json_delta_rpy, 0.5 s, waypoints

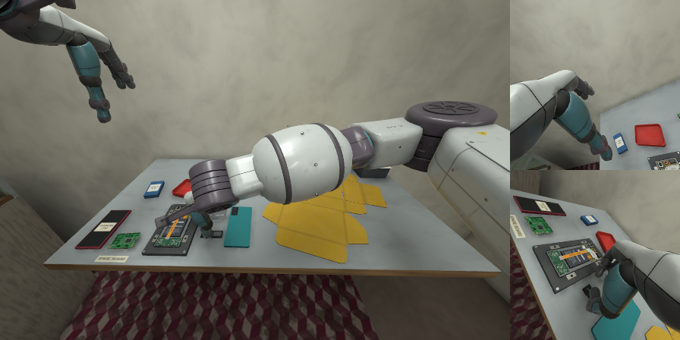R 633 93 840, 4 0 -100, 91 40 3, 13, tips 24 34 133, 26 82 136, 8 54 93. L 732 246 1190, 34 2 -94, -94 0 -34, 119, tips 22 14 152, 30 -130 154, 6 -130 154. Base. Camera 267 -13 1251, 84 -12 -52, -14 -99 0

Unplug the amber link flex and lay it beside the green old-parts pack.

{"right": {"position": {"x": 6.3, "y": 54.3, "z": 1.1}, "rotation": {"roll": 0.4, "pitch": 0.4, "yaw": 32.5}, "thumb": {"thumb_x": 0.1, "thumb_y": 0.1, "thumb_z": -0.7}, "index": {"index_x": 0.0, "index_y": 0.1, "index_z": -0.1}, "middle": {"middle_x": 0.0, "middle_y": 0.0, "middle_z": 0.1}}, "left": {"position": {"x": -0.2, "y": 0.3, "z": 0.3}}, "base": {"forward": 0.0, "left": 0.1, "turn_left": 0.0}}
